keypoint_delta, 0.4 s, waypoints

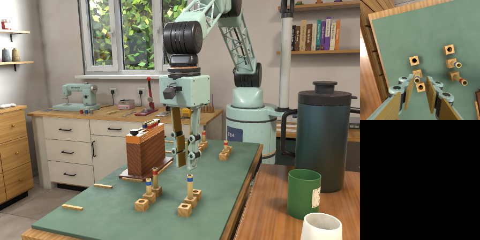R 10 296 858, 0 100 2, -75 -1 66, 30. Base. Camera 453, -1 20 98, 100 3 0

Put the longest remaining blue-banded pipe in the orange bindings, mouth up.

R502507496500500495500502496 B500500500
